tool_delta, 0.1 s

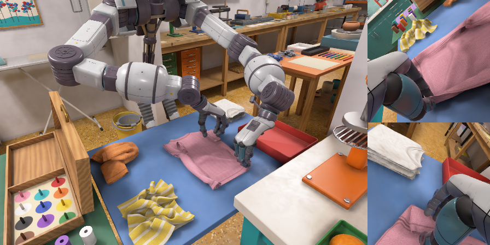R 95 552 827, -5 100 -1, 94 5 35, 34, tips 21 31 153, 30 85 155, 6 85 155. L 204 556 641, 4 100 -5, 81 0 58, 0, tips 22 -53 151, 25 -72 155, 6 -65 153. Base. Camera 585, -2 51 86, 100 5 0

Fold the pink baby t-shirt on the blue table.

R500499502500500500501t500500500i500500500m500500500 L500500500t503471486i504525490m501507497
